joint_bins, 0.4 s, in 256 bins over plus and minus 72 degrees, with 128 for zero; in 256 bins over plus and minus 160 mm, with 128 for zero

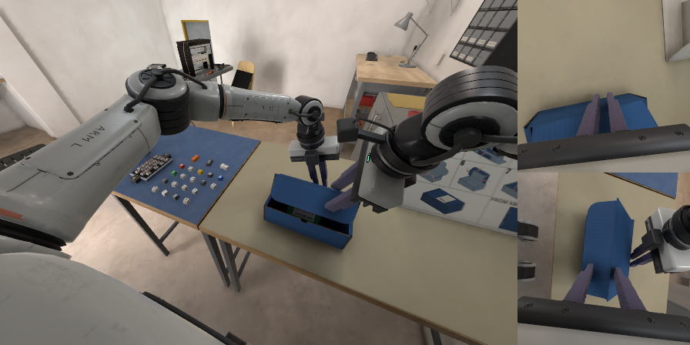R joints 108 31 -94 113 -89 72 -5, 454 -26 166, 30 24 -92, 95 -5 29, 45. L joints 100 14 -110 66 -65 59 47, 591 3 66, 12 -34 -93, 2 -94 34, 16. Torso joints 317. Base. Camera 146 33 473, 68 29 -67, 40 -92 0

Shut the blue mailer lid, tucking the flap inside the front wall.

125 128 122 137 108 123 142 90 128 128 128 128 128 128 128 31 128 128 128 128
